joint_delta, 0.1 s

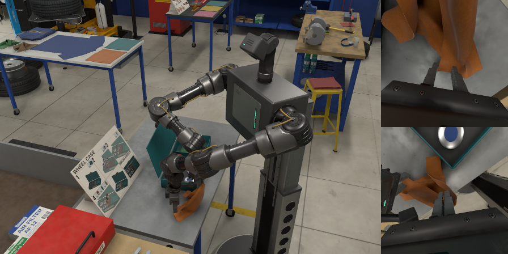R joints 78 5 -124 119 -64 -28 92, 310 -91 940, 1 0 -100, -94 -34 -1, 3. L joints 63 -20 -115 47 -62 -8 -42, 447 -86 855, 0 0 -100, 38 93 0, 33. Torso joints 934. Base. Camera 881 1136 2168, -33 -77 -54, -91 40 -2

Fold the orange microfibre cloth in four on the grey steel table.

R500501500499501501498497 L497502498496508501495496 B500500500
